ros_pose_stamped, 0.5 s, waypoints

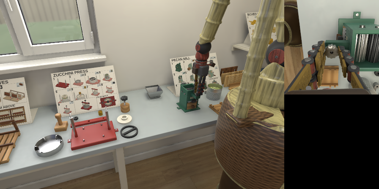R 425 99 164, 0 0 -100, 99 13 0, 27. Base. Camera -458 631 690, 86 -18 -48, -22 -98 -4
pose: {position: {x: 0.4246, y: 0.0987, z: 0.1642}, orientation: {x: 0.658, y: 0.753, z: 0.001, w: 0.002}}
gripper: {position: 0.0271}
base: {forward: 0.0000, left: 0.0000, turn_left: 0.000}

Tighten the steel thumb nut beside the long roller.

pose: {position: {x: 0.4258, y: 0.0987, z: 0.1646}, orientation: {x: 0.959, y: 0.283, z: 0.003, w: -0.001}}
gripper: {position: 0.0164}
base: {forward: 0.0001, left: -0.0002, turn_left: 0.000}
